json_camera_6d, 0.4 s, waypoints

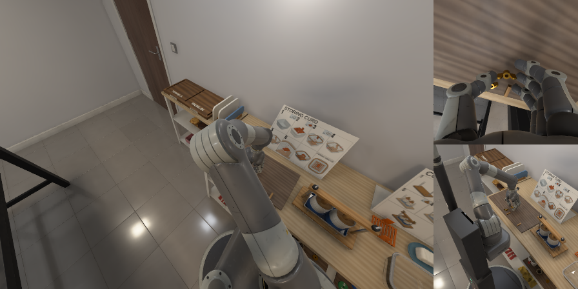R 203 132 886, 0 61 79, 91 32 -25, 39, tips 0 -30 175, 30 26 177, 0 32 179, -30 25 177. Base. Camera 835, 0 -61 -79
{"arm": {"position": [0.203, 0.132, 0.886], "rotation": [0.409, -0.720, 0.560, 0.913, 0.322, -0.252], "gripper": 0.039, "thumb": [0.000, -0.030, 0.175], "index": [0.030, 0.026, 0.177], "middle": [0.000, 0.032, 0.179], "ring": [-0.030, 0.025, 0.177]}, "base": [0.000, 0.000, 0.000]}

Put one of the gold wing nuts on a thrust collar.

{"arm": {"position": [0.282, 0.170, 0.753], "rotation": [0.402, -0.720, 0.565, 0.916, 0.315, -0.249], "gripper": 0.025, "thumb": [0.000, -0.025, 0.174], "index": [0.030, 0.026, 0.177], "middle": [0.000, 0.024, 0.177], "ring": [-0.030, 0.025, 0.177]}, "base": [0.000, 0.000, 0.000]}
